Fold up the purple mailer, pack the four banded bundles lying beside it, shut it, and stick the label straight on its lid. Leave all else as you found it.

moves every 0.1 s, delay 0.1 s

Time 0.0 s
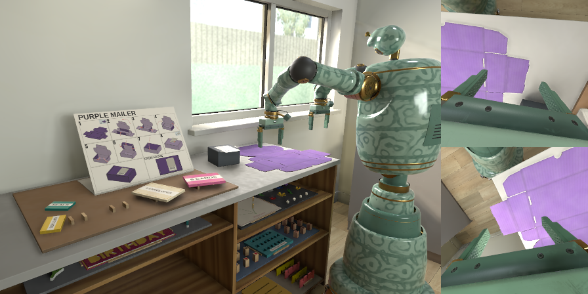C514 R634573656500600500415500448110e697498686 L558582592500600501415500448110e573497528

hold
R500500499
R500500497498502501500
R499499493495505502500e502501502
R497498488491509502500e502501502 L501499500
R496497484488513503500e504503504
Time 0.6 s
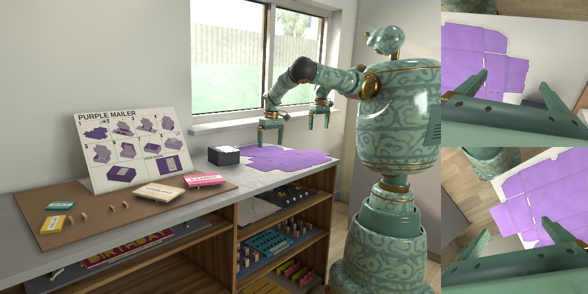C514 R634573655498600497413497451110e697498687 L557583592500600501415500448110e573497528

R494496480484516503500e508505507
R492493477480520504500e508504507
R489488474477525503500e511506509
R486482473473529502500e510509509
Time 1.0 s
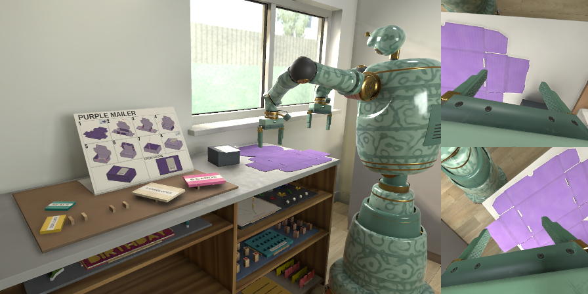C514 R631571646490596475404484475110e700499689 L558583593500600501415500448110e573497528

R482477474469532501500e512511510
R478469479465536499500e515510511
R474463485461540496500e516510511
R471457495457543493500e517511511
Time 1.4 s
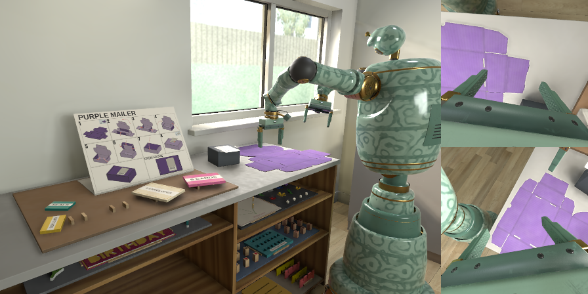C514 R623562636470578445406485529110e705503693 L558583592500600501415500448110e573497528

R469453507453544491500e518513511
R468453522450545489500e520514511
R469455538446547487500e521515511
R473461553443547486500e522515510
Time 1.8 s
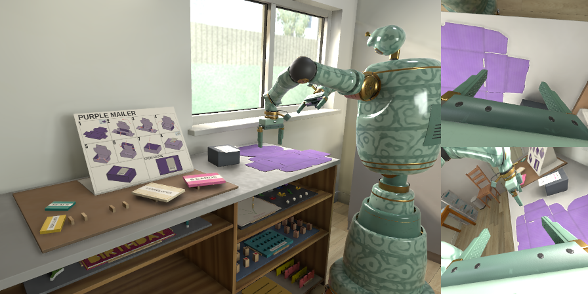C514 R608540640432537436452543576110e714508699 L558583592500600501415500448110e573497528

R479470567440547486500
R487482578439546486500
R497497586438546486500
R509510589438546487500e523513506
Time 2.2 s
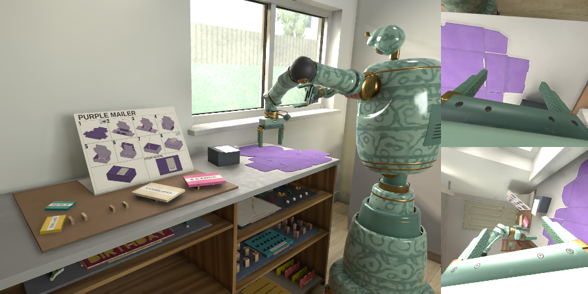C514 R601530665406514468502594533110e722512701 L558582592500600501415500448110e573497528

R521522586441545489500e525511506
R532530581445545491500e524508505
R541535574450545491500e524504504
R549537564454544492500e521501502
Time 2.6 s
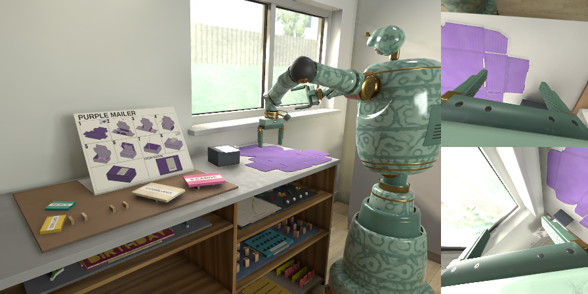C514 R608538702405524518509581442110e732517704 L558583592500600500415500448110e573497528

R555539551459542492500e521501502
R558538539463540492500e520501501
R558537529467538493500e518500501
R557532520471535493500e517499500
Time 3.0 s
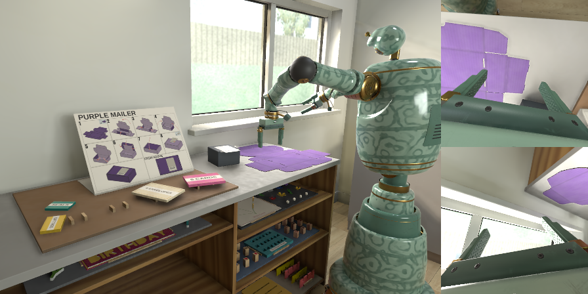C514 R631554725430555546468533411110e741518705 L558583592500600501415500448110e573497528

R554528511474532492500e515499500
R550523505478529493500e513499500 L500499499
R544519501482525493500e512500500
R538514498485521493500e510499500
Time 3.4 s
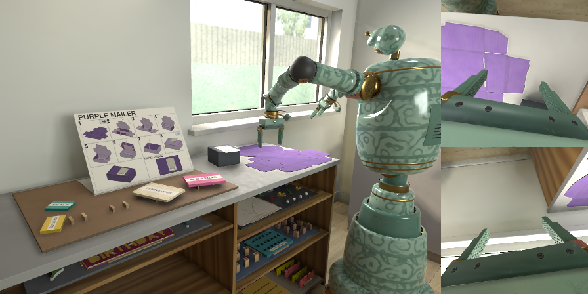C514 R653566731459579546430505429110e749518705 L558583592500600500415500448110e573497528

R531511497488517494500e508499499
R525508497491513495500e506499499
R518505497494509496500e503499500
R511503498497506498500
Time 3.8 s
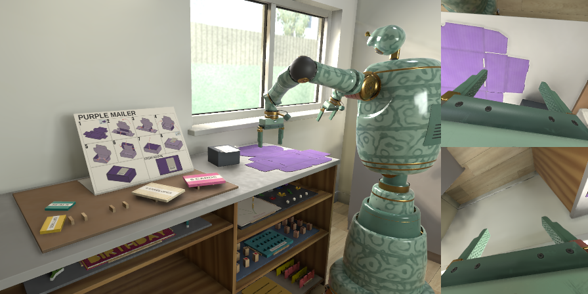C514 R667572730477589539414500449110e752517704 L558582592500600501415500448110e573497528

R505501499499503499500
hold
R500499499
hold
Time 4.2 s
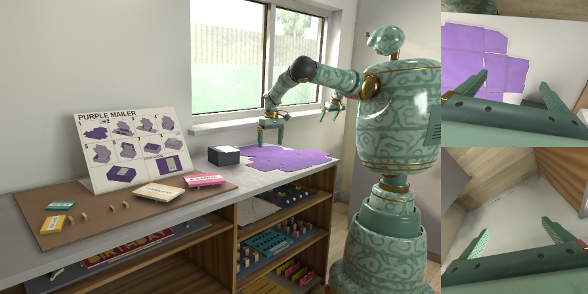C514 R670573729481591538411500454110e753517704 L558582592500600500415500448110e573497528

hold
L500500501
L500502503502503499500
L500505507504507498500e499515495
L500508514507510497500e498523495
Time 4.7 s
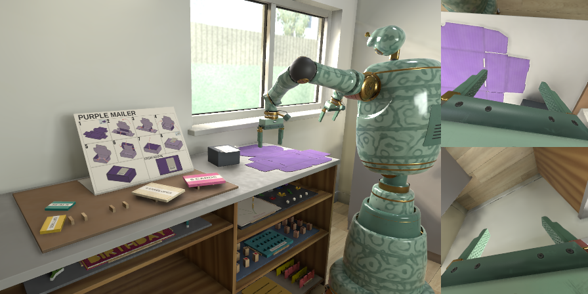C514 R670572729481591537411500454110e753517704 L558583593500600502414501449110e573498528

L502512521510514497500e497530498
L504515529512519497500e496536501
L506515539514525497500
L510515549517530498500e494546517
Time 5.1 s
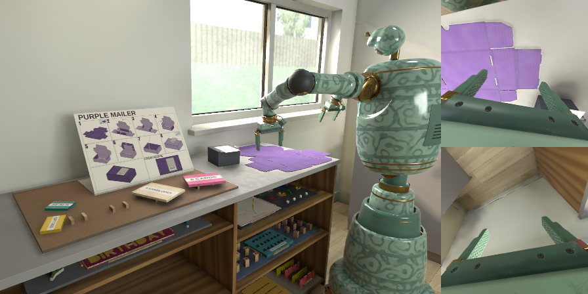C514 R670572729481591537411500454110e753517704 L558588602507599514406511469110e572510527

L515514560519534500500e494546526
L522509571521537503500e493543538
L526503574519537506500e494538546
L524499566511530510500e495527549
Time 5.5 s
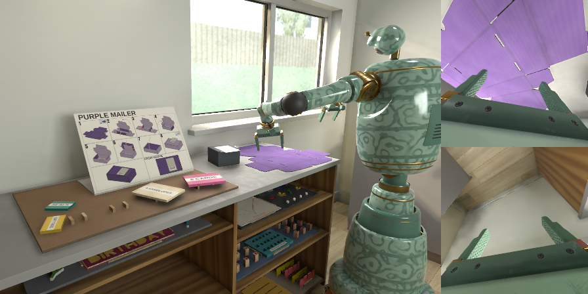C514 R670572729481591538411500454110e753517704 L565594627520592533403513522110e569530539

L521495556505522513500e495512551
L518490552502519516500e495501551
L516484550502518518500e497494551
L513480548502517520500e499489550
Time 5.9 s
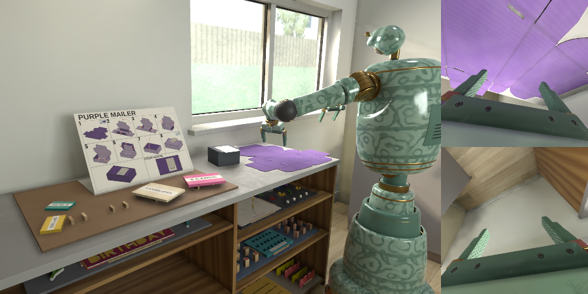C514 R670572729481591538411500454110e753517704 L574592653517592535419493558110e567537561

L510476544502515520500e501484546
L507475538501513520500e502480542
L505474533501512519500e503479535
L503476527501510517500e504480529
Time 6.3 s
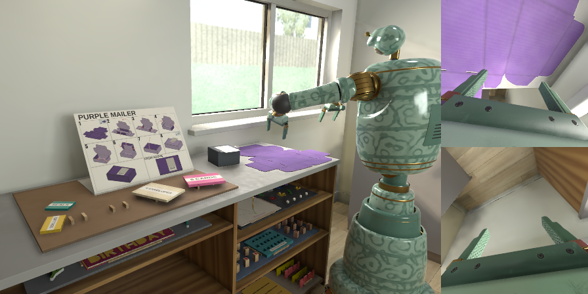C514 R670573729481591538411500454110e753517704 L579582672498594535440471574110e567531581

L502479521501507514500e504483521
L501484514501505510500e503486514
L501490508501503506500
L500496503
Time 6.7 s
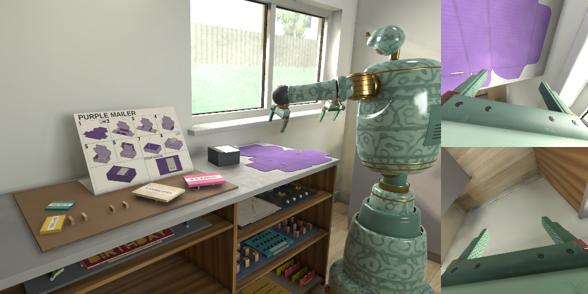C514 R670572729481591538411500454110e753517704 L580574682482591537457459580110e569523592

hold
hold
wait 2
L501499499
hold
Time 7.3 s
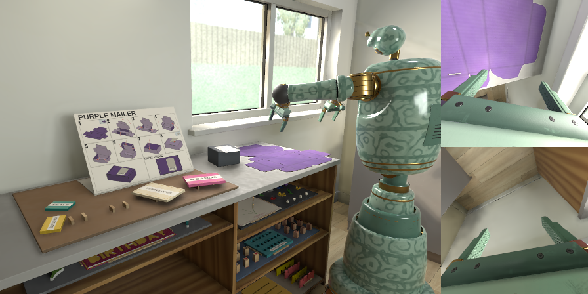C514 R670573729481591537411500454110e753517704 L580573683481591538458458580110e569523592

hold
hold
B498501502
B493506508
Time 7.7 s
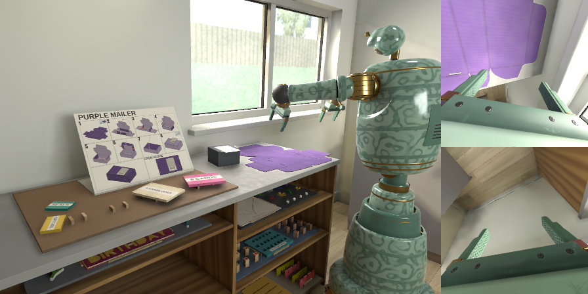C514 R670573729481591537411500454110e753517704 L580573682481591538458458580110e569523592

B484513517
R499498497500500500500 B475519526
B468524533
B462528538
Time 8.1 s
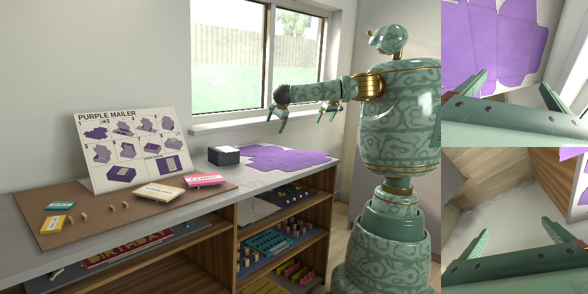C514 R660573717478591536414500449110e746517698 L573573665478591536453458578110e568523578

B459530542
B458531543
B459530542
B463528538
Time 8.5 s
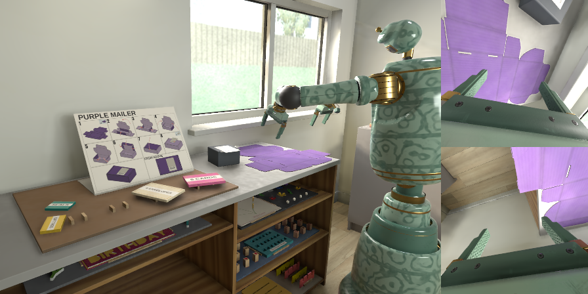C514 R642573689474591533421500438110e730517682 L562573626474591534444458571110e568523541

B468524533
B475518526
B484512517
B493506507
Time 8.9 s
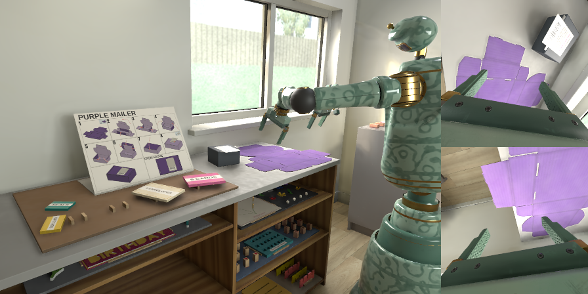C514 R631572667471591531427500431110e718517666 L557572597471590531438457566110e571523510

hold
hold
hold
hold
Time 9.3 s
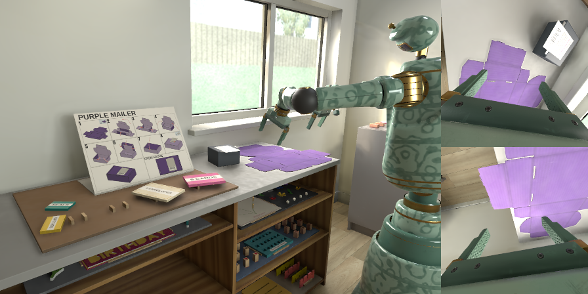C514 R630573666471591530428500431110e717517664 L557573596471591531437458566110e572523506

hold
hold
R496514512504503503460 L491512517503502503460
R491527523507506506460 L481523533506505505460
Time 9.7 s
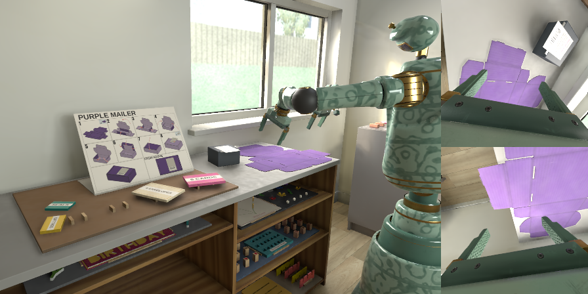C514 R630573666471590531427500431110e717517664 L556573596471590532438457565110e572523506

R488535528508506507460 L477530540507506506460
R488535527507505507460 L478530538507505506460
R489535523505504505460 L480533534506504506460
R488535521504502503463 L481536530505503505462
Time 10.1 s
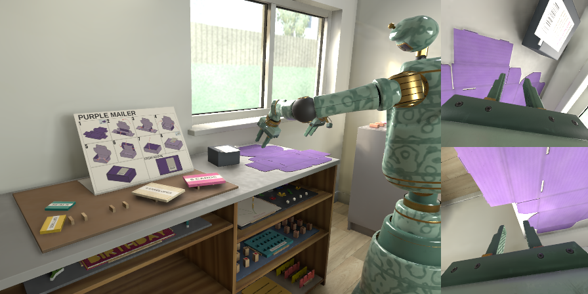C514 R625588678466584542422500438028e715526663 L547586613467585542446447565028e575532517

R488537519503501502500 L483541526503502503500
R489535516 L485540520
R493522510 L491526512
R497508504 L497510504501500501500
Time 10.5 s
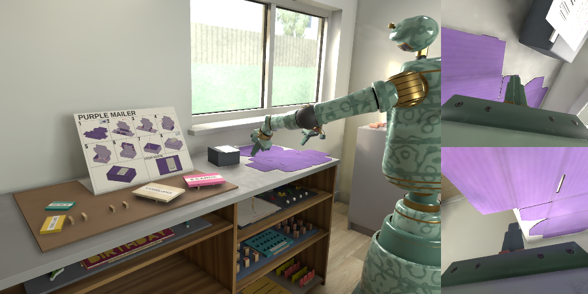C514 R620603685465582545421500439000e709535659 L540602623466582545450443565000e583540530

L499501500
hold
hold
hold
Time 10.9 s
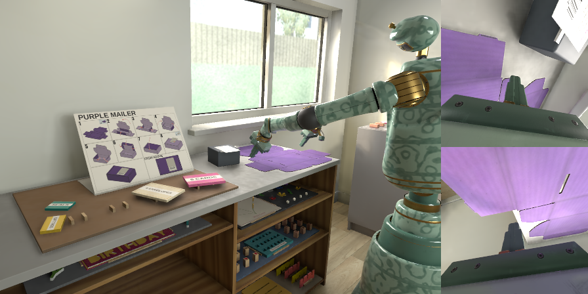C514 R620604686465582545421500439000e708536659 L539604624465582546450442565000e585541533

R500507498e497500499 L502507499
R499514497 L502514499
R499513497 L501514500
R500509499 L500509500
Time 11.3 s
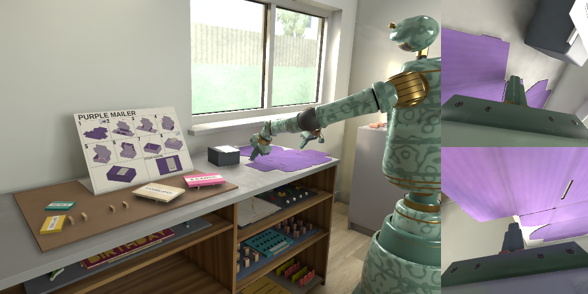C514 R619608685465582546421500439000e707537658 L540608623465582546450443565000e586543533

R500506499 L501506500
R501506498 L502506498
R507504492500499500500 L509505490
R513504484 L517505480499499500500e486501471
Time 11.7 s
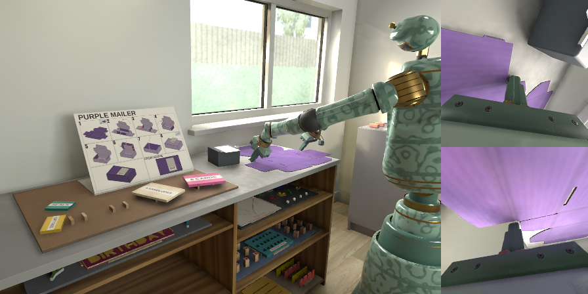C514 R619610685464581546421500439000e706539657 L540609623464581546450442564000e587544534

R518504478499498499500 L521505474499498499500
R519504477 L522505472
R519504477499498499500 L522505473498499498500
R520504475 L523505472
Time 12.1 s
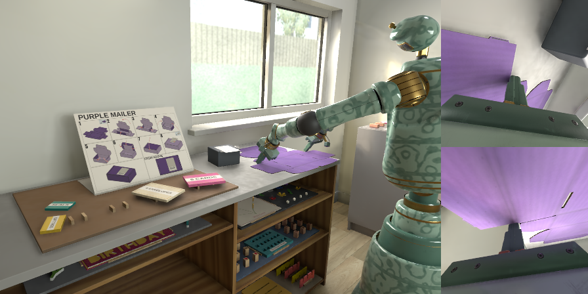C514 R625610677463581546422499437000e712539659 L547609614463580546450440562000e581545521

R522504473498498498500e516500504 L526505467498498498500
R524504470498498498500e516499504 L528505465
R522504473498498498500 L525505469498498499500
R518504479 L520505476
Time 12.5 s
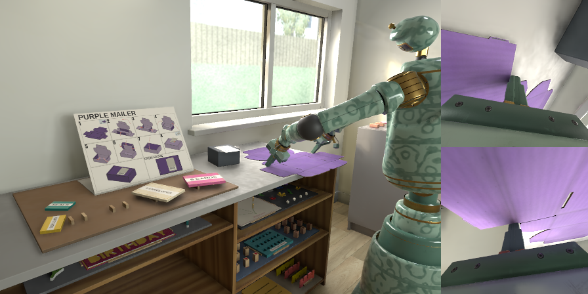C514 R633610667462581545424500435000e719540660 L557609601462580545448441561000e578546508

R511504487499499499500 L512506485
R506504493 L506506492
hold
hold
